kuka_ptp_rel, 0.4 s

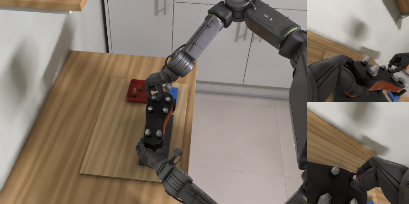R joints 106 48 -123 109 54 -65 96, 556 -236 152, -1 1 -100, 93 -37 -1, 7, tips 14 25 104, 13 52 105, 6 37 54, -8 36 48, -18 34 44. L joints 18 15 -34 93 62 -28 41, 532 -57 107, -1 -97 -26, -100 1 0, 59, tips 12 -5 105, 17 -77 106, 3 -76 105, -10 -75 102, -23 -73 92. Torso joints 716. Base. Camera 408 817 1118, 10 -72 -68, -99 -14 0

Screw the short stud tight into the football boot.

R: PTP_REL {A1 5.00, A2 -16.94, A3 -10.15, A4 -13.84, A5 24.24, A6 -10.84, A7 31.22}
R: GRIP(0.0)
R: SET_thumb({thumb_x 1.4, thumb_y 11.6, thumb_z -4.5})
R: SET_index({index_x 2.4, index_y -13.5, index_z -5.4})
R: SET_middle({middle_x -0.5, middle_y 0.0, middle_z -1.4})
R: SET_ring({ring_x 0.1, ring_y 1.3, ring_z -0.6})
R: SET_little({little_x -0.2, little_y 1.0, little_z -1.2})
L: PTP_REL {A1 -0.02, A2 -0.07, A3 0.03, A4 0.09, A5 -0.26, A6 -0.09, A7 0.18}
L: GRIP(44.3)
